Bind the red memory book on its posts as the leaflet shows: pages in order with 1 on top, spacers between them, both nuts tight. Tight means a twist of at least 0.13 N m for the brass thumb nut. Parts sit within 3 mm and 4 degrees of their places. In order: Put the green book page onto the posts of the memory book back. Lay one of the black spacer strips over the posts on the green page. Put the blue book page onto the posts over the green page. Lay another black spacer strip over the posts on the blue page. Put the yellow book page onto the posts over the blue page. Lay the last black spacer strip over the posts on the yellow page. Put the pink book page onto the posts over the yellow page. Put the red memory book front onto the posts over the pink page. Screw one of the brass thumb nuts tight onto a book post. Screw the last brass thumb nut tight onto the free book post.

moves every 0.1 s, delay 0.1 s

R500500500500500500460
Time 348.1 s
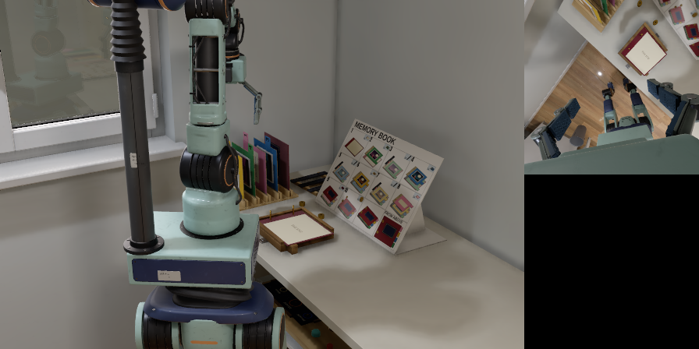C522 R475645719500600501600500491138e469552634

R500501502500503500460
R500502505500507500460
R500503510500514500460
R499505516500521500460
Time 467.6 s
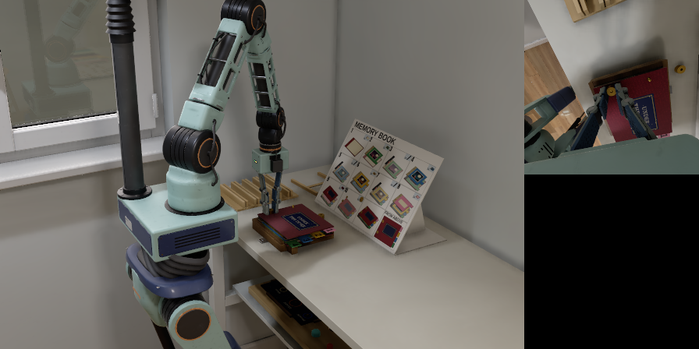C522 R503717735500600500590500543018e487569698

R499500500500548499500
R499500500500555499500
R500501500500556499500
R500501500500556499500e482501512
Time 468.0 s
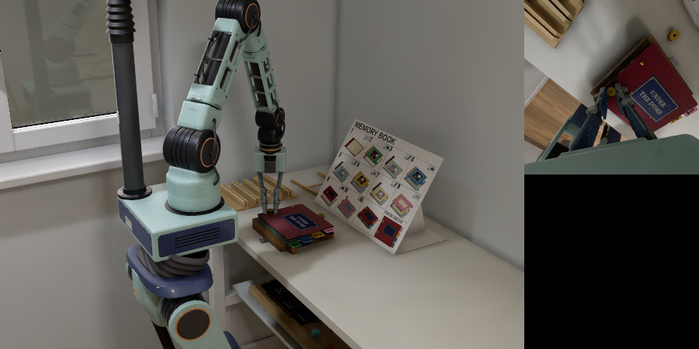C522 R503717735500600500599500487018e482569701

R500501500499556499500
R500501500499556500500
R500501500500556499500
R500501500499557499500
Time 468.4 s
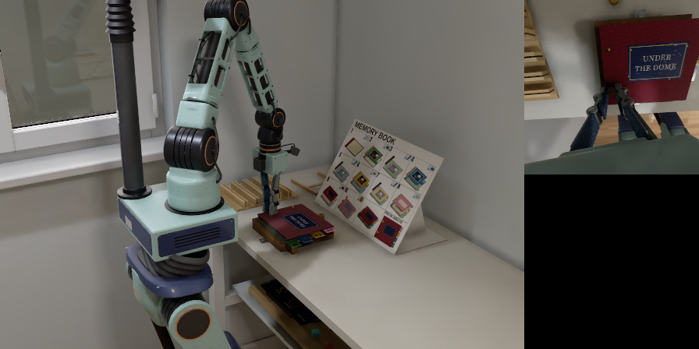C522 R503717735500600500555500416018e476569705

R500501500499557499500
R500501499499557500500
R500501499499556499500e480506512
R500501499499556499500
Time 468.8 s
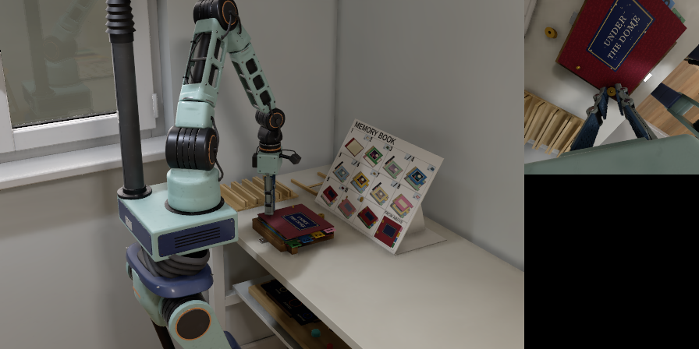C522 R503717735500600500471500404018e468571710

R500501500499555499500
R500501500500545500500
R500501500500534500500e486506509
R500500500499530500500
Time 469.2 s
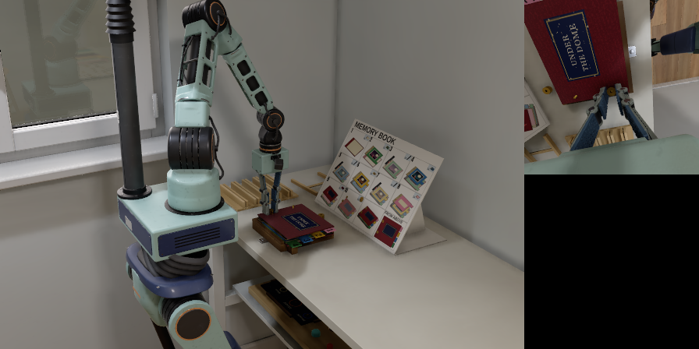C522 R503717735500600500412500453018e461573714

R499500500499528500500
R500501500499521499500
R500500500500491500500
hold
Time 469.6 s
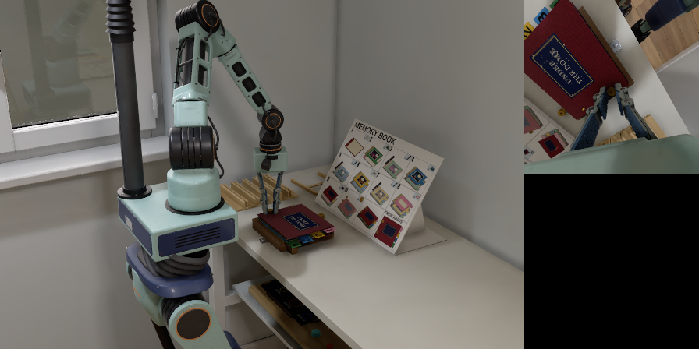C522 R503717735500600500400500492018e456575717

hold
hold
hold
R500500500500508500500
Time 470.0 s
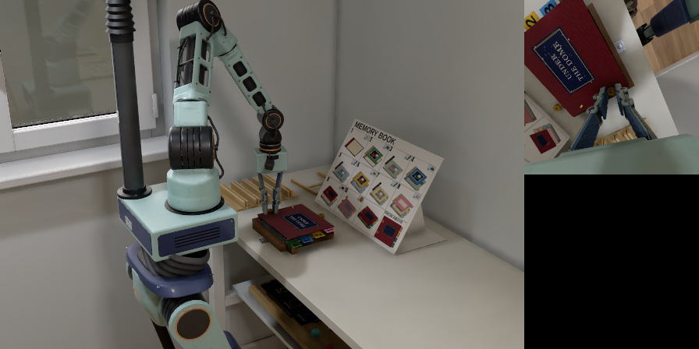C522 R503717735500600500402500478018e458575716

R500500500500517500500
R500500500500518500500
R500500500500515500500
R500500500500509500500
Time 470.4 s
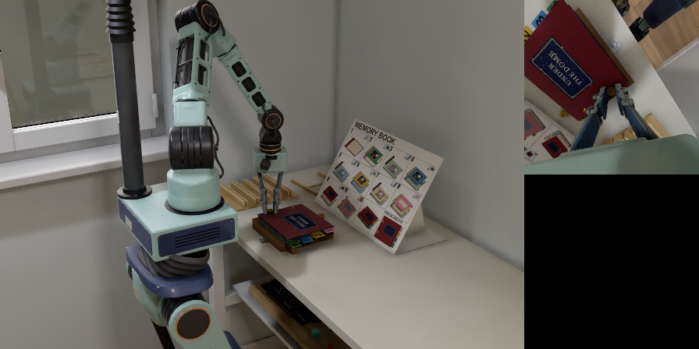C522 R503717735500600500400500496018e456575717

hold
hold
R500500500500501500514
hold
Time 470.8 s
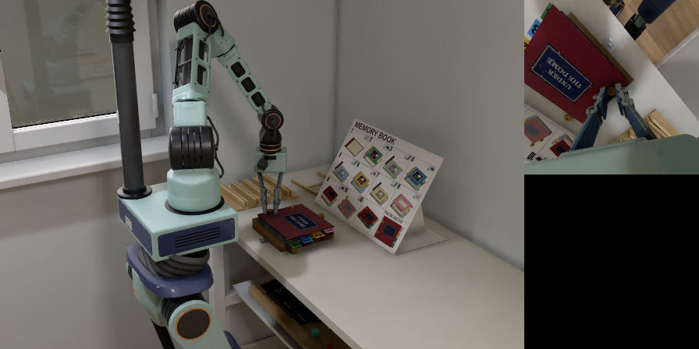C522 R503717735500600500400500503018e455576717

hold
hold
hold
hold
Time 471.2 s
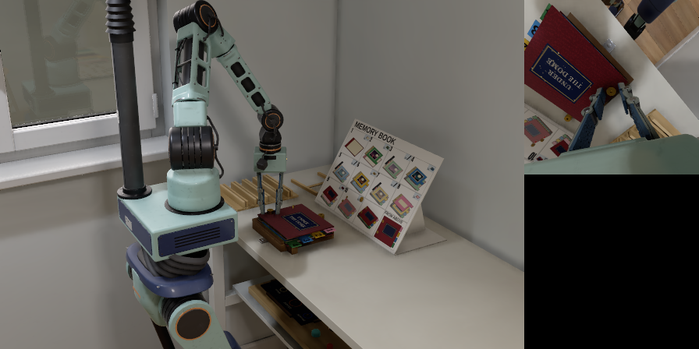C522 R503717735500600500400500504032e455576717

R500491500
R501480500500498500508
R506473502500490500500
R512473506500481500500
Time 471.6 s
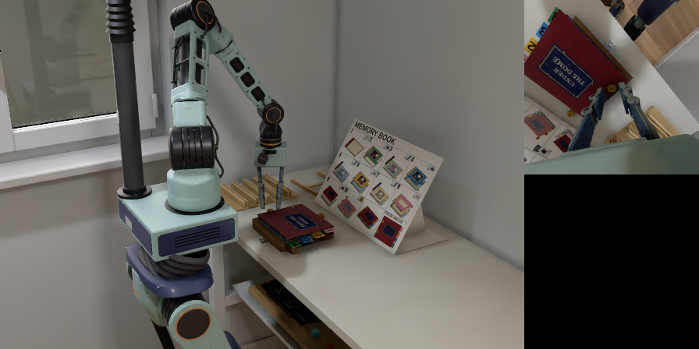C522 R504711735500600501400500501037e454573715

R520485510500470501500
R525498512500461501500
R527505513500458500500e525508508
R527505512500458500500e524509508
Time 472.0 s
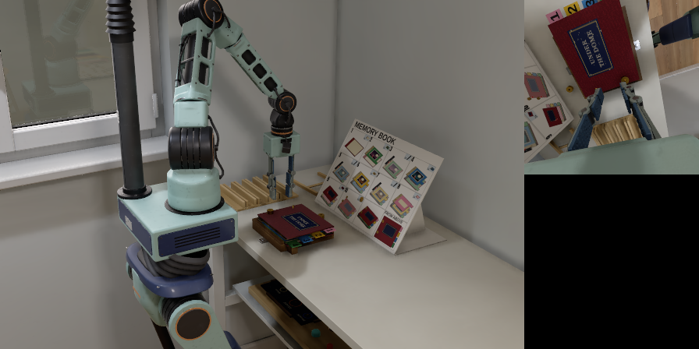C522 R513706740499600500412499453040e459571712

R526505512501458500500
R527505513501458500500
R527504513501458500500
R527504513501458500500
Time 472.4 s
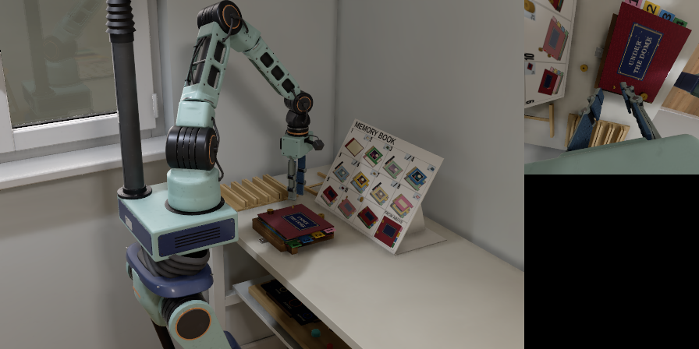C522 R525708745499600500457499410040e471575714

R527505512501458500500
R525504512501459500500
R523504511501463500500
R520503509501469500500
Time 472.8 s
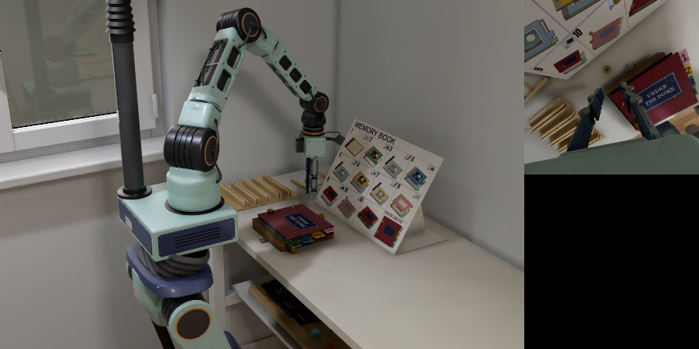C522 R536710751499600500520500402040e483579714

R514503506501478500500
R508501504501486499500
R503500502500494499500
R501500501
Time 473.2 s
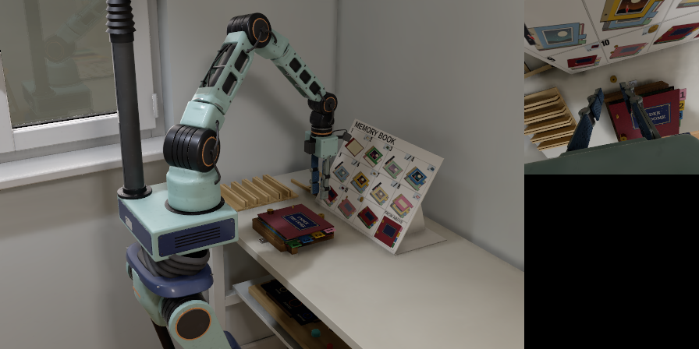C522 R542711753500600500548500412040e490582714

R501500500500500500500
R500500500
R500502500500500500496
R501511499
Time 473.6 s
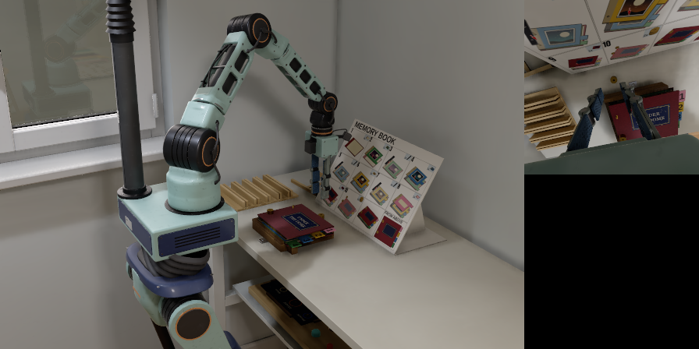C522 R542711753500600500548500412040e490582714

R504522497
R504529497501500500500
R503532498e511518509
R501528499e508518510
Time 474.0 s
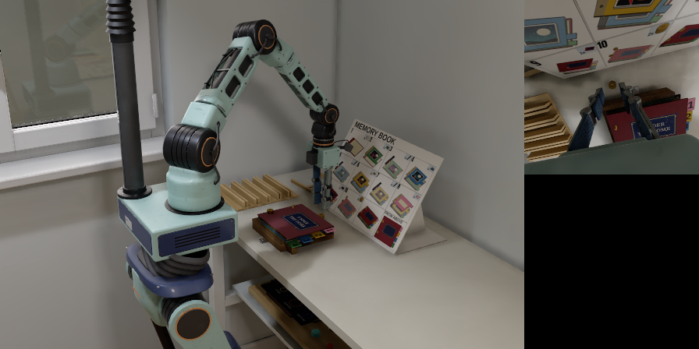C522 R543719752500600500548500412036e493587716

R501522500500499500500
R500512500
hold
hold
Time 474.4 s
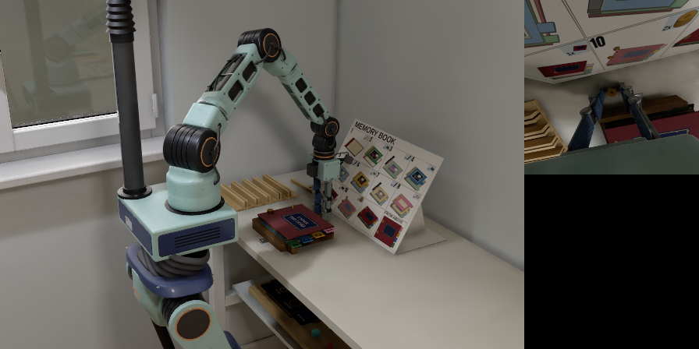C522 R544729752499600500549500413036e496593719

R500500500500500500464
R500500500
hold
hold
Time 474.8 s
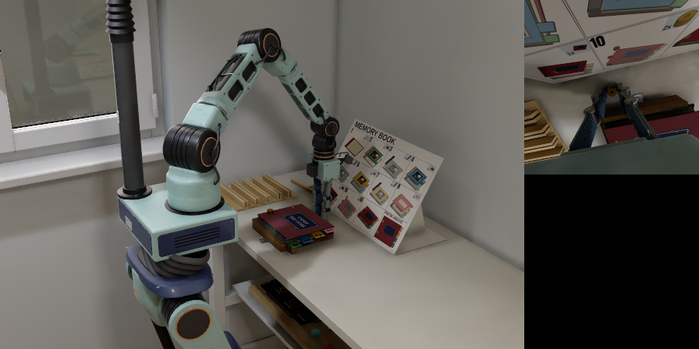C522 R544729752500600500549500413020e496593719

hold
hold
hold
hold
R500490500
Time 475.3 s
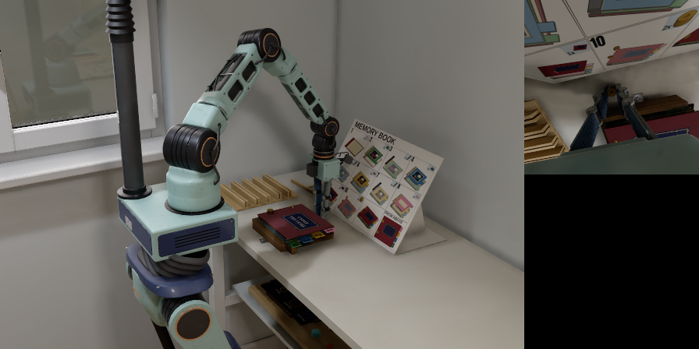C522 R544729752500600500549500413019e496593719

R500480500500498500500
R498474499500490500500
R496475498500479500500
R494481497500468500500
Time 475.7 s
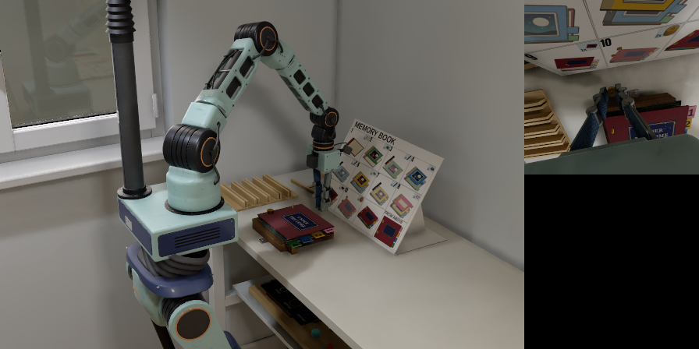C522 R543720752500600500558500419019e494588716

R492488497500462501500
R492491497501459501500
R492491497501458501500
R492491496501458500500
